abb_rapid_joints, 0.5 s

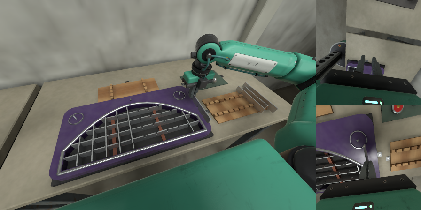R joints 90 65 -80 128 -84 98 64, 443 -285 965, 1 0 -100, 0 -100 0, 3. L joints 147 83 -119 114 -73 113 -58, 414 482 1106, 0 0 -100, 100 0 0, 22. Torso joints 559. Base. Head -17 50. Camera 127 -22 1345, 61 -19 -77, -29 -96 0
T_ROB_R: MoveAbsJ [89.7,64.9,-79.8,128.0,-84.4,97.7,63.7], vmax, fine, tool0;
T_ROB_R: g_MoveTo 3.4;
T_ROB_L: MoveAbsJ [147.1,83.3,-119.2,113.5,-72.9,112.5,-57.8], vmax, fine, tool0;
T_ROB_L: g_MoveTo 21.7;
Set_torso [559.0];
Set_base [0.0,0.0,0.0];
Set_head [-17.0,50.1];

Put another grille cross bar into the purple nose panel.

T_ROB_R: MoveAbsJ [90.8,45.4,-81.3,126.0,-84.0,97.0,81.3], vmax, fine, tool0;
T_ROB_R: g_MoveTo 0.2;
T_ROB_L: MoveAbsJ [147.4,83.4,-119.5,113.6,-72.9,112.4,-57.9], vmax, fine, tool0;
Set_torso [559.9];
